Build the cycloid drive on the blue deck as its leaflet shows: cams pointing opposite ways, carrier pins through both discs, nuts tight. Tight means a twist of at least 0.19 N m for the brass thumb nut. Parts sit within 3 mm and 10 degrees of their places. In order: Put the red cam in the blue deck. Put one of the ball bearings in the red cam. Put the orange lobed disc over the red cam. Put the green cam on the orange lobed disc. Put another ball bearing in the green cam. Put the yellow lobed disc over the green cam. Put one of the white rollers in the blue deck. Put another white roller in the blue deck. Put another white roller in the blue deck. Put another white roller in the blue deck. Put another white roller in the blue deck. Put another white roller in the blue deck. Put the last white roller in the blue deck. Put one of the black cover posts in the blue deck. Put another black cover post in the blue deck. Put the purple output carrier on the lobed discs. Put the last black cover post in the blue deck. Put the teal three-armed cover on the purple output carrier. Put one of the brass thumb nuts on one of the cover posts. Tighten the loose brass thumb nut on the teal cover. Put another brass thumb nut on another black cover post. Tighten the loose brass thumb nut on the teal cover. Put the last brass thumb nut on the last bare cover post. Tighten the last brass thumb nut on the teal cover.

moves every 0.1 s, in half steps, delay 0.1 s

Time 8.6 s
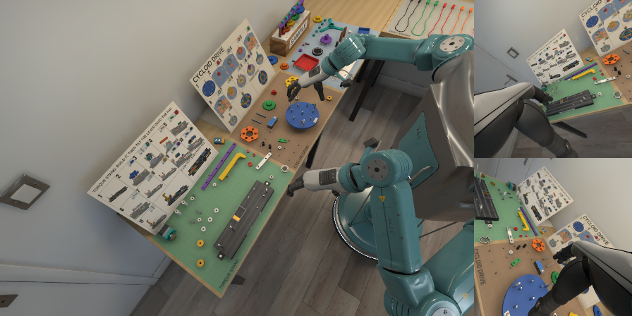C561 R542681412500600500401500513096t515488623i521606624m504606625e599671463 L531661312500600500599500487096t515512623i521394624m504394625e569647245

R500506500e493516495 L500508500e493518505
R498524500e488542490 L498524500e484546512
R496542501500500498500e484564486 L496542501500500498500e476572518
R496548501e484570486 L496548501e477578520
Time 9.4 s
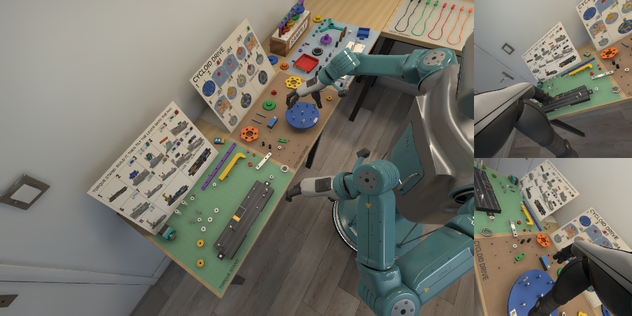C561 R541694413500600500401500513096t515488623i521606624m504606625e594691459 L531673312501600500599499487096t515512623i521394624m504394625e562667250

hold
hold
hold
hold
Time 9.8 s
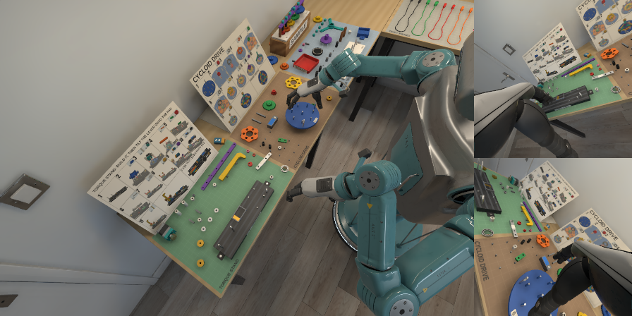C561 R542693412500600500401500513096t515488623i521606624m504606625e594690459 L531673312500600500599500487096t515512623i521394624m504394625e562667250

hold
Ri499500500m500490500
Ri497500500m500466493 L500500500
Ri495500500m501445471
Ri495500500m502451457
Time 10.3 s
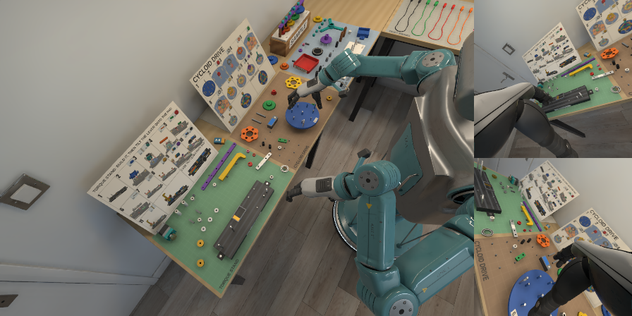C561 R542693412500600500401500513085t515488623i518605624m504570617e594690459 L531673312500600500599500487096t515512623i521394624m504394625e562667250

Rm502473461
Rm501492479
Rm500498492
Rm500500495
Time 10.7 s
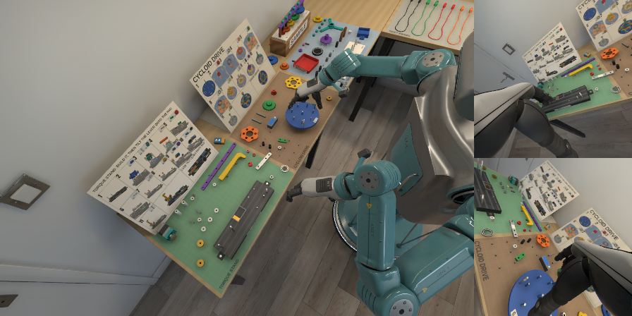C561 R542693412500600500401500513072t515488623i515605624m506544578e594690459 L531673312500600500599500487096t515512623i521394624m504394625e562667250

Rm500500496
hold
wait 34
Ri500498501
R495500491500494500500t500506502i500489502
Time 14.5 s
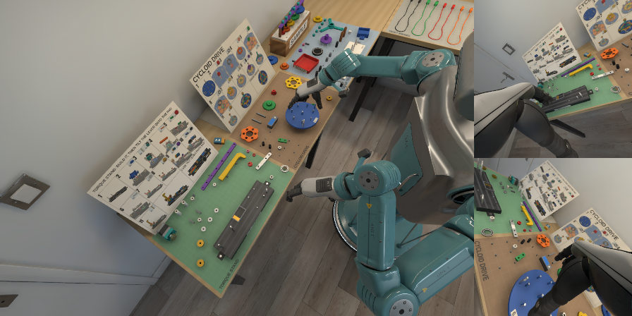C561 R542693412500600500401500513072t515488623i515605624m506544574e594690459 L531673312500600500599500487096t515512623i521394624m504394625e562667250

R488500475500488500500t500511501i500483499e490488497
R481500454500478500500t500511501i500486497e479474497
R473498435500470500500t500511499i500490490e473462494
R464500418500460500500t500509496i501490484e465458485
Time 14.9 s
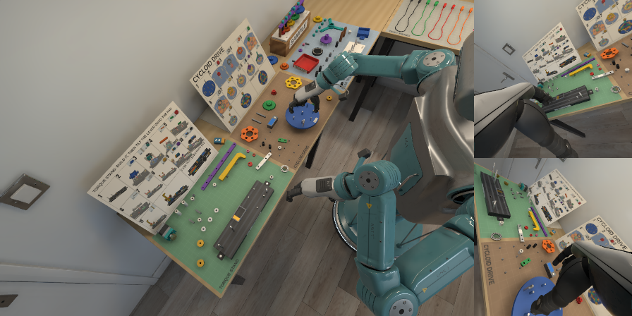C561 R538693404500600500400500498049t515500624i515586621m506544574e589686458 L531673312500600500599500487096t515512623i521394624m504394625e562667250

R461500409500456500500t500511489i501489486e459470468
R460500405498454500500t500512483i501490492
R458500403498454500500t501510486i501491498
R458500403498452502500t501511492i501495500
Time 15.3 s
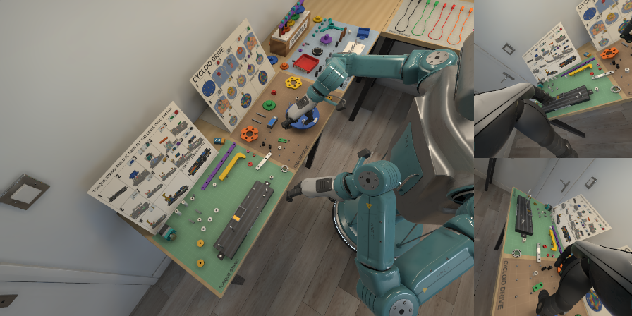C561 R529693384501600501406501466028t516515609i517572607m506544574e580681448 L531673312500600500599500487096t515512623i521394624m504394625e562667250

R458498403498452502500t499502500i500499500
R458500403498452500500t500507498i501492498m500500498
R458500403498454502500t500503499i500499500m501500500
R458500403498454502500m500500501
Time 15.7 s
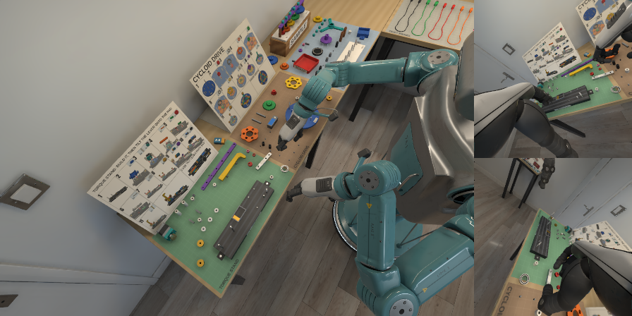C561 R520693364501600500423501437017t516523606i517566607m506544573e572679434 L531673312500600500599500487096t515512623i521394624m504394625e562667250

R460500405500454502500i500501501m500500501
R463500412500458500500t501501500i500501500
R467500424498462500500i500501500
R476500443498472502500e490472445
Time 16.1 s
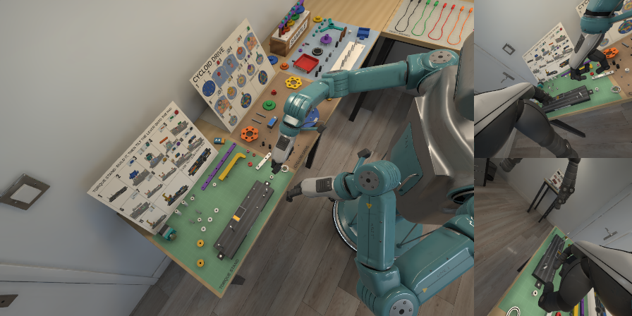C561 R512693346501600501445501416017t517524606i517569607m506544574e567673416 L531673312500600500599500487096t515512623i521394624m504394625e562667250

R485500464498482502500e493476467
R491500483
hold
hold
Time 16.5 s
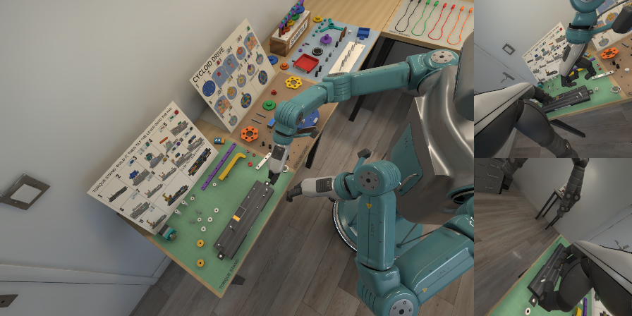C561 R510693341500600500452500412017t517524606i517570607m506544574e566670411 L531673312500600500599500487096t515512623i521394624m504394625e562667250

hold
B501503496
B504510486
B509521471
B515531455
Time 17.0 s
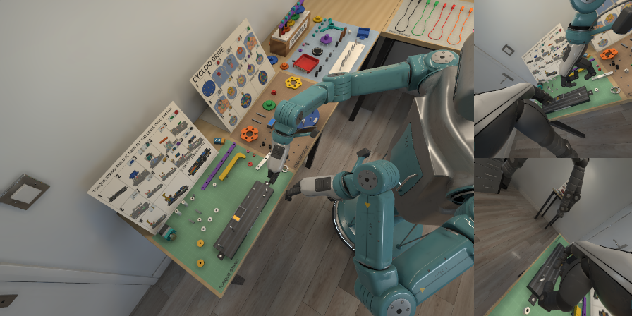C561 R509693343500600500450500414017t517524606i517570607m506544574e567670411 L529672313500600500599500484096t515512623i521394624m504394625e556667250

B519539443
B522545435
R500500500 B523548431
B524548430
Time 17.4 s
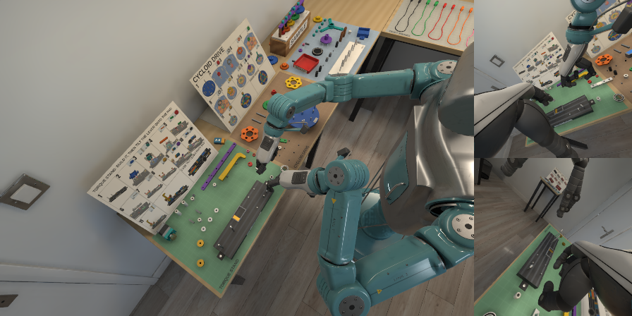C561 R499693353500600500435500424017t517524606i517570607m506544574e568670410 L513673320500600500594500467096t515512623i521394624m504394625e527667254

B523546433
B520542440
B516535450
B512525463
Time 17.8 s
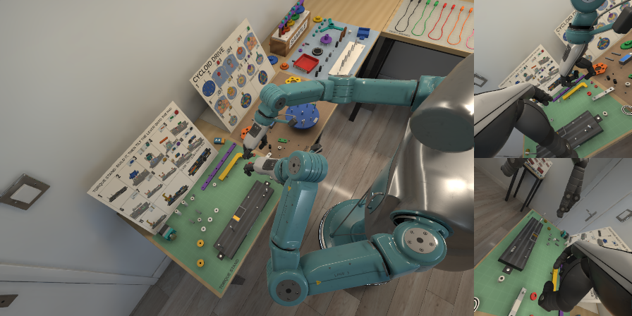C561 R490693366500600500421500438017t517524606i517570607m506544574e570670409 L498673331500600500586500449096t515512623i521394624m504394625e500667263

B507515478
hold
hold
hold
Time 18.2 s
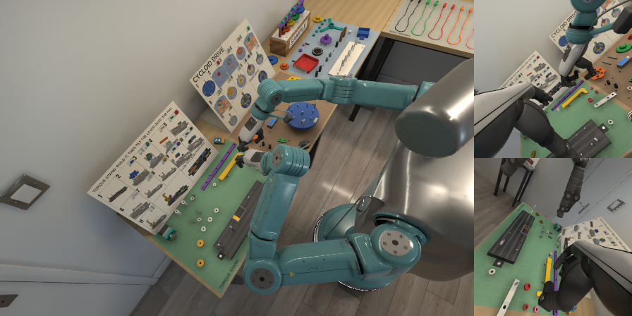C561 R488693371500600500418500443017t517524606i517570607m506544574e570670409 L494673335500600500583500444096t515512623i521394624m504394625e495667266

hold
hold
L500500500
hold
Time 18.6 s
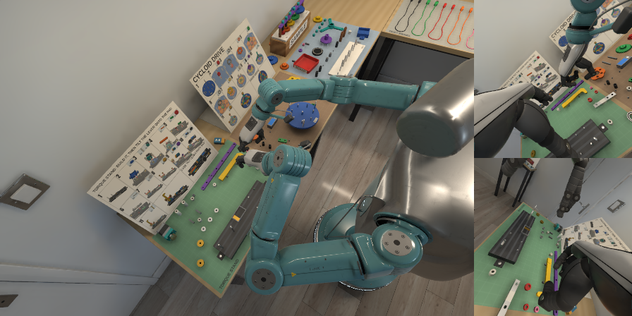C561 R489693371500600500418500442017t517524606i517570607m506544574e570670409 L495673335500600500583500445096t515512623i521394624m504394625e495667266

hold
R494508501
R486518504e497496496
R475538508e495490493
R467552511500498500500e492488489
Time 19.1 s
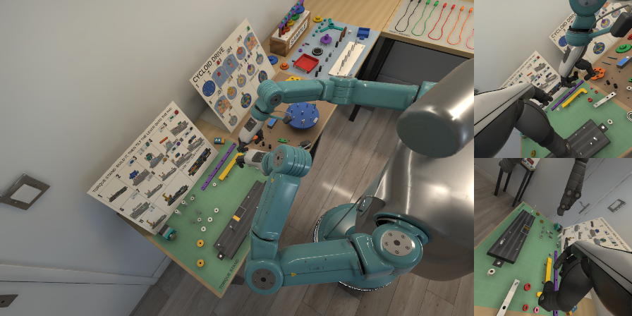C561 R487696371500600500418500442017t517524606i517570607m506544574e569669408 L494673335500600500583500445096t515512623i521394624m504394625e495667266

R471564508e494496489
R481570507e497504492
R490568503e502508498
R498562500e502510502
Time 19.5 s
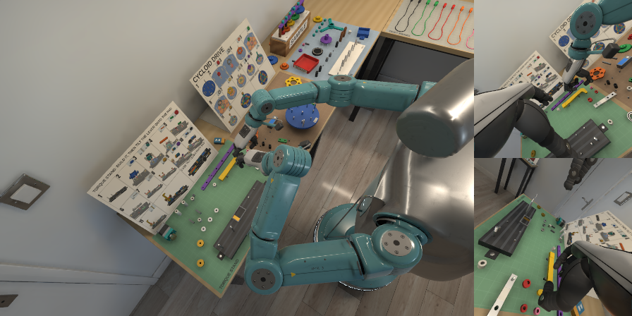C561 R481710373500600500419500442017t517524606i517570607m506544574e568669405 L494673335500600500583500445096t515512623i521394624m504394625e495667266

R500548500e503508504
R500532500e502506502
R500514502
hold
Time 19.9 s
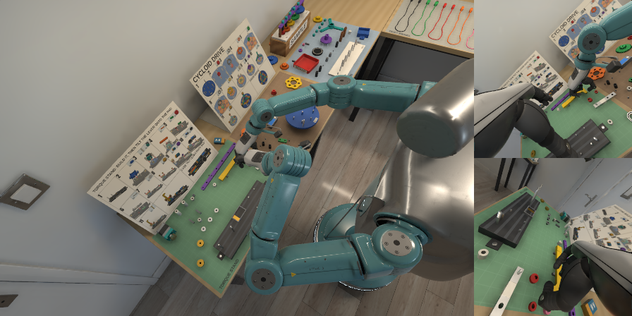C561 R481719373500600500419500442017t517524606i517570607m506544574e569670406 L494673335500600500583500445096t515512623i521394624m504394625e495667266

hold
R500500500
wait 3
R503512495500498500500
R506524489500496500500e500502502
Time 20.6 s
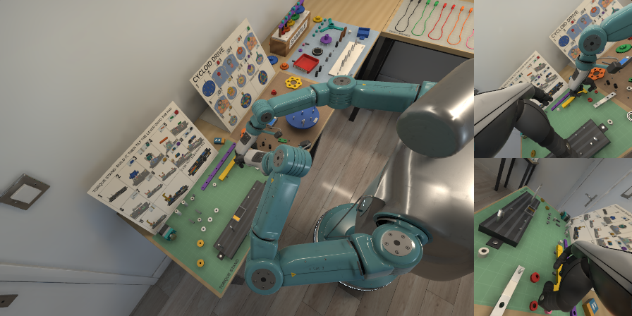C561 R482719372500600500419500441017t517524606i517570607m506544574e569671406 L494673335500600500583500445096t515512623i521394624m504394625e495667266

R508536487500494500500e502506502
R508538487500492500500
R507536491
R503524495
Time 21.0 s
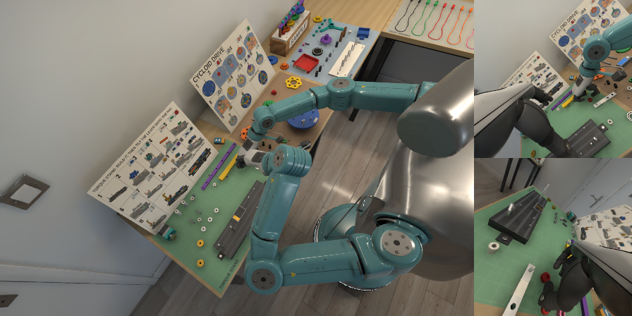C561 R483727370500600500422500438017t517524606i517570607m506544574e569673405 L494673335500600500583500445096t515512623i521394624m504394625e495667266

R502514498
hold
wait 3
R498502502
R498504502
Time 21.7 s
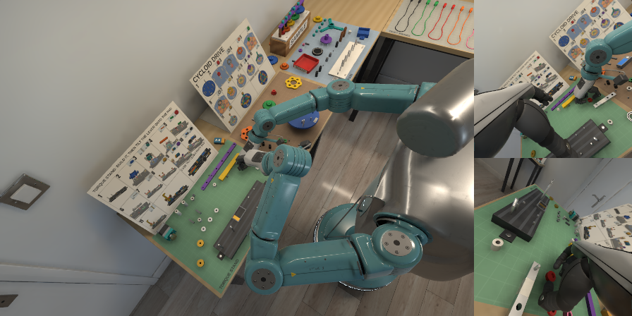C561 R483729370500600500422500438017t517524606i517570607m506544574e569674405 L494673335500600500583500445096t515512623i521394624m504394625e495667266

R500506500
R500506498
R500506500500500502500
R500506500
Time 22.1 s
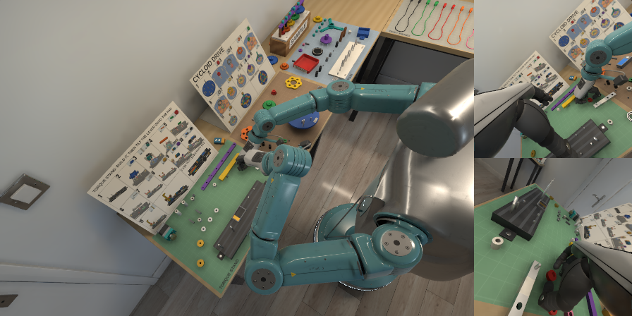C561 R483730370500600500422500438017t517524606i517570607m506544574e569675405 L494673335500600500583500445096t515512623i521394624m504394625e495667266

R500508502
R500508500
R500500500
hold
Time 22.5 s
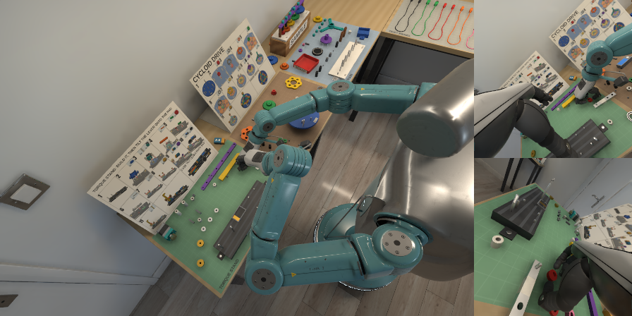C561 R483730370499600500422499438017t517524606i517569607m506544574e569675405 L495673335500600500583500445096t515512623i521394624m504394625e495667266

Ri499500501
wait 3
R502502502500500498500
R505502503
hold
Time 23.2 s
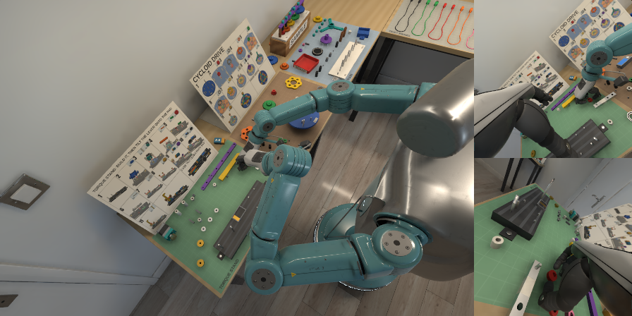C561 R483730370500600500422500438017t517524606i517569608m506544574e569675405 L494673335500600500583500445096t515512623i521394624m504394625e495667266

hold
hold
Rt500505500i500495500
hold
Ri501495500
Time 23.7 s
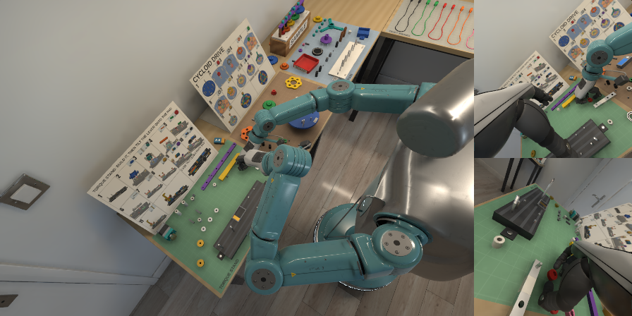C561 R484730370500600500422500438014t517526606i517567608m506544574e569675405 L494673335500600500583500445096t515512623i521394624m504394625e495667266

Rt500502500i500495500
Ri500495500
Rt500502500i500495500
Rt500503500i500498500
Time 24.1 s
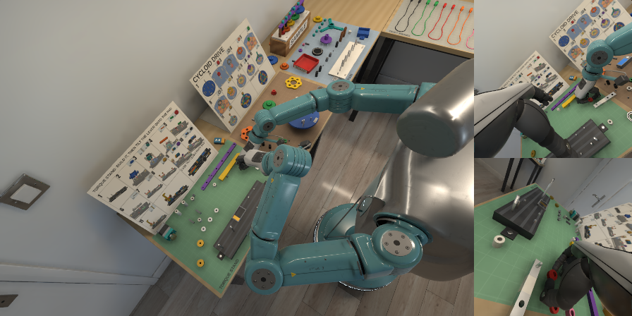C561 R484730370500600500422500438008t517529606i518562607m506544574e569675405 L494673335500600500583500445096t515512623i521394624m504394625e495667266

Rt500500499
Rt500502498i500497498m500500497
Ri501497498
Rt501504499i501496499m500500497
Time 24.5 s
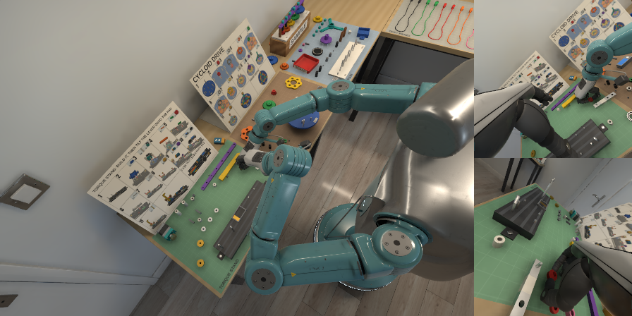C561 R484730370500600500422500438007t517530606i518561607m506544572e569675405 L494673335500600500583500445096t515512623i521394624m504394625e495667266

Rm500500497
Rm500500497
Rm500500497
Rm500500497
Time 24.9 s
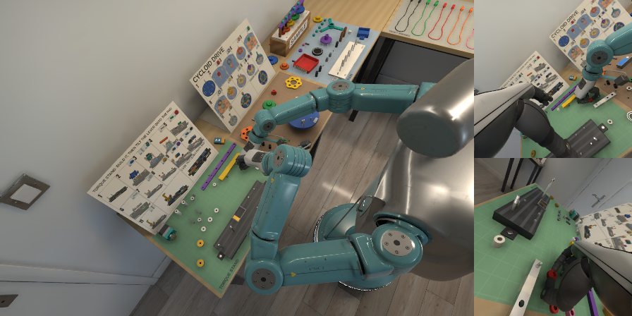C561 R484730370500600500422500438006t518531606i518561608m506544569e570675405 L494673335500600500583500445096t515512623i521394624m504394625e495667266

R500498498
R500488498m500500497
R500474500
R500454502
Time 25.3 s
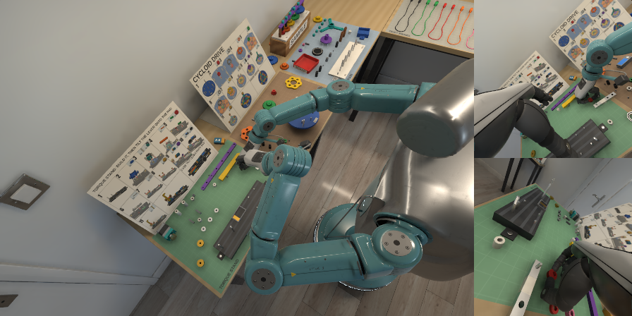C561 R484729370500600500422500438006t518531606i518561608m506544565e569674406 L494673335500600500583500445096t515512623i521394624m504394625e495667266

R500438500i501495498m500501498
R502428500
R505426503
R516428516500492500500
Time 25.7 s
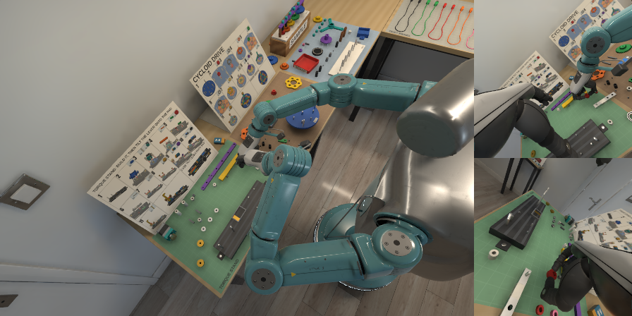C561 R484716370500600500422500438006t518531606i519561608m506545563e570667409 L494673335500600500583500445096t515512623i521394624m504394625e495667266

R531434530500486498500e518466538
R551450545500478498500e534478556
R567472559500470500500e544496564
R577488570500466500500e552508567
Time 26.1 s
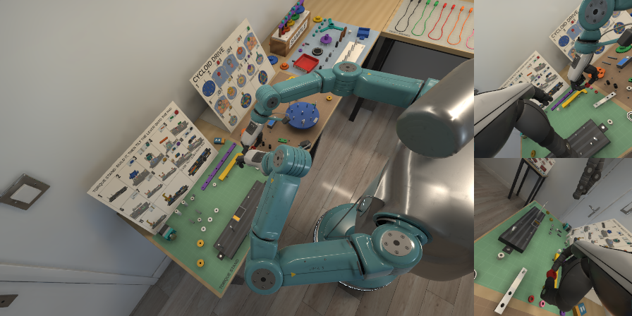C561 R492703377500600501430500429006t518531606i519561608m506545563e576663419 L494673335500600500583500445096t515512623i521394624m504394625e495667266

R579498573500464498500e557512562
R581502573500464498500
R581502573500462498500
R583502573500462498500
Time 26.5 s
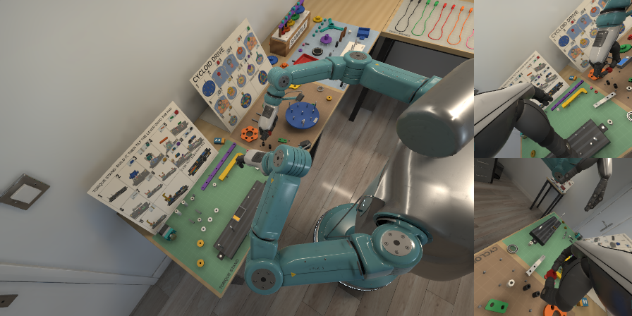C561 R509702392499600501450500413006t518531606i519561608m506545563e588666432 L494673335500600500583500445096t515512623i521394624m504394625e495667266

R581502573500464498500
R581502573500464498500e552502535
R581502573500462498500e549498531
R579504571500464498500e546500526
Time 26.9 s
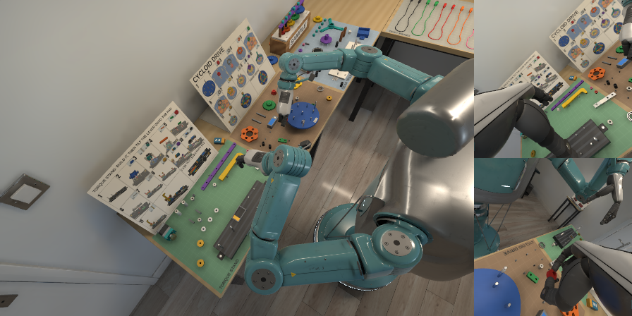C561 R526702408499600501474500403006t518531606i519561608m506545563e599667439 L494673335500600500583500445096t515512623i521394624m504394625e495667266

R574510568500466498500e544504522
R560526554500472498500
R544542540500480498500
R523542521500490498500
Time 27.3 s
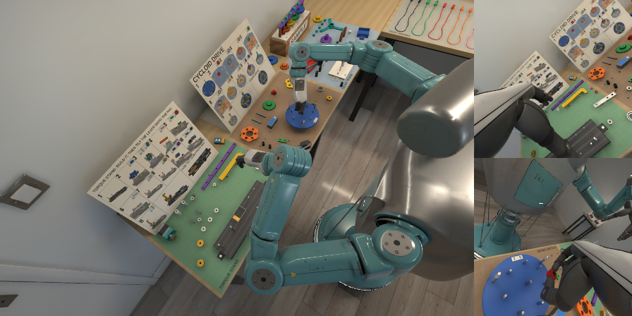C561 R540706420499600500496500400006t518531606i519561608m506545563e607669443 L494673335500600500583500445096t515512623i521394624m504394625e495667266

R509532507
R500520502
R500508500
hold
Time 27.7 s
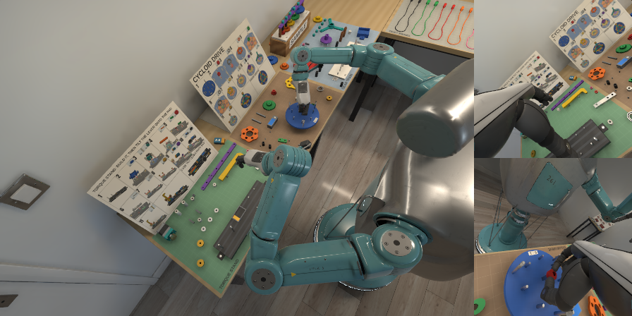C561 R542711422500600500499500400006t518531606i519561608m506545563e608671443 L494673335500600500583500445096t515512623i521394624m504394625e495667266

hold
hold
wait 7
R500502500498500500500
R502506500494500501500
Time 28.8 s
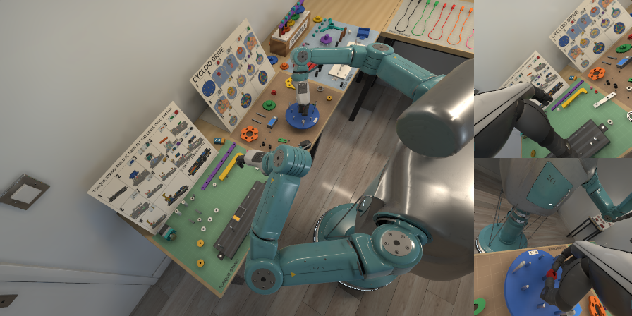C561 R542712422500600500499500400006t518531606i519561608m506545563e608671443 L494673335500600500583500445096t515512623i521394624m504394625e495667266

R502510500492500501500
hold
R500504500t499501499i500495497
hold
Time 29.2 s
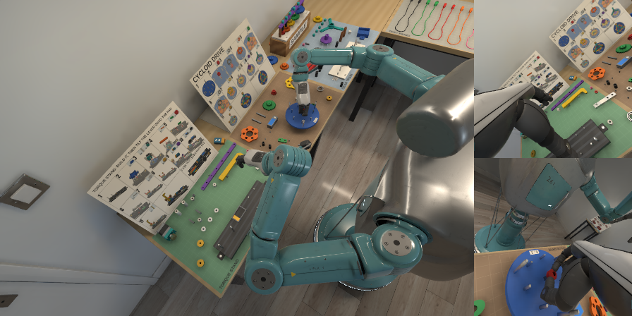C561 R542713422499600496499496400006t518531606i519561608m506545563e608672443 L494673335500600500583500445096t515512623i521394624m504394625e495667266

R500504500
R500504500
R500506500
R500508500
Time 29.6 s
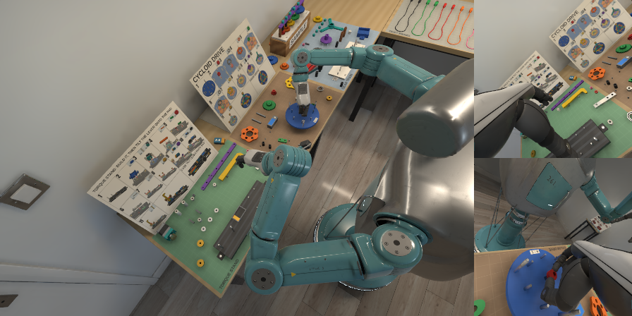C561 R542714422499600496499496400007t518531606i518561607m506545563e609673443 L494673335500600500583500445096t515512623i521394624m504394625e495667266

R500510500
R500510500
R500508500
R498508500
